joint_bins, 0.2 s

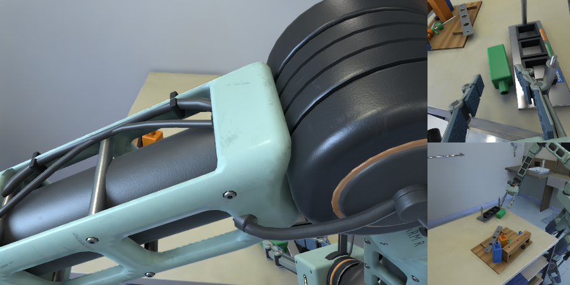R joints 49 55 16 106 58 53 28, 509 -60 70, 37 75 -55, 90 -43 1, 57. Torso joints 382. Base. Camera 84 -286 623, 58 58 -57, 72 -70 2

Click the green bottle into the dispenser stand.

127 130 129 127 129 126 128 106 128 128 128 128
